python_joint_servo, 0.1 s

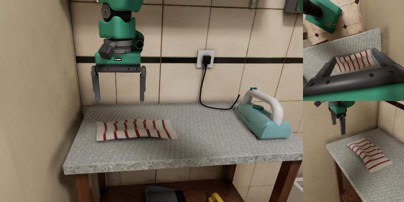R joints -6 12 3 14 -5 30 48, 624 11 198, -1 0 -100, 73 69 0, 110. Torso joints 259. Camera 246 357 393, 57 -73 -38, -78 -62 3
arm.servo_j([-0.097, 0.211, 0.056, 0.237, -0.086, 0.521, 0.846])
arm.gripper.move(0.110)
torso.move(0.259)

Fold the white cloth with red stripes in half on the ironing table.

finish()
